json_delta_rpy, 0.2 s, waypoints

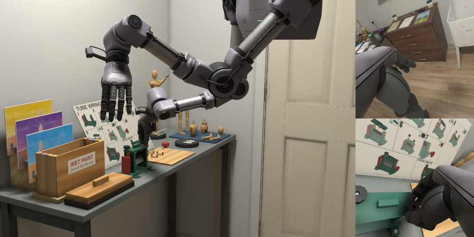R 361 -426 125, 1 1 -100, 14 -99 -1, 18, tips 15 31 124, 22 63 125, 5 64 125, -12 43 55, -28 40 51. L 597 198 373, 12 -2 -99, -13 -99 0, 96, tips 15 12 123, 26 -105 124, 5 -106 125, -16 -106 122, -40 -102 103. Base. Camera 760 1426 601, -28 -94 -20, -96 28 0

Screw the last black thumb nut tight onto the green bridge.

{"right": {"position": {"x": 1.8, "y": -1.2, "z": -0.1}, "rotation": {"roll": -0.6, "pitch": 0.4, "yaw": -51.3}, "grip": 0.04, "thumb": {"thumb_x": 2.8, "thumb_y": 19.1, "thumb_z": -6.2}, "index": {"index_x": -0.9, "index_y": -9.0, "index_z": -2.5}, "middle": {"middle_x": 0.0, "middle_y": -9.1, "middle_z": -3.5}, "ring": {"ring_x": 0.3, "ring_y": -1.3, "ring_z": 1.2}, "little": {"little_x": 0.4, "little_y": -0.8, "little_z": -0.1}}, "left": {"position": {"x": -0.1, "y": 0.1, "z": -0.4}, "rotation": {"roll": -0.1, "pitch": 0.0, "yaw": 0.0}, "thumb": {"thumb_x": 0.0, "thumb_y": -0.1, "thumb_z": 0.0}}, "base": {"forward": -0.1, "left": -0.1, "turn_left": 0.0}}
